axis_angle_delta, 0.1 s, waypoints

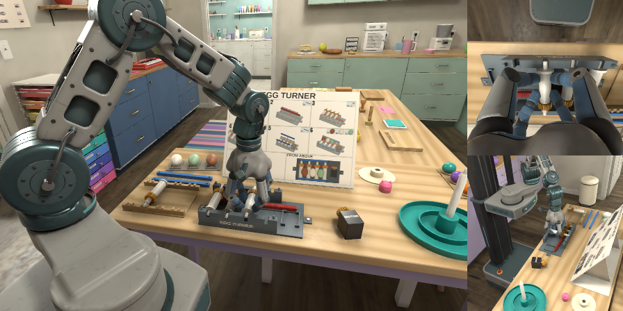R 439 -101 57, 1 0 -100, 66 75 1, 31, tips 0 -25 156, 25 0 156, 0 25 157, -25 0 157. Base. Camera -148 -249 493, 85 27 -44, 28 -96 -4

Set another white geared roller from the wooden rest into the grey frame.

position: 0.0 0.0 -0.9; rotation: -0.75 -0.65 -0.12 0.1; gripper: 1.6; thumb: 0.0 1.0 -0.4; index: -1.9 -0.1 -0.9; middle: 0.0 -1.9 -1.0; ring: 2.0 -0.1 -1.0
base: 0.0 0.0 0.0
